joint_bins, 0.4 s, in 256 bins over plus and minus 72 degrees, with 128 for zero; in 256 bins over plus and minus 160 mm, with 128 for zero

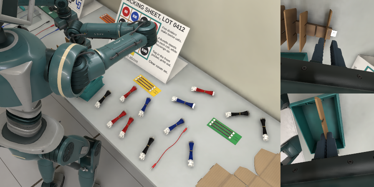R joints 88 36 -101 129 -101 78 22, 319 -85 142, 3 6 -100, 95 -32 0, 2. L joints 86 19 -99 80 88 -79 -59, 510 63 124, 1 -1 -100, 86 -50 1, 16. Torso joints 416. Base. Camera -527 -618 1132, 60 17 -78, 28 -96 0

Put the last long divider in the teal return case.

125 128 126 127 124 126 128 0 128 128 128 128 128 128 128 37 128 128 128 128
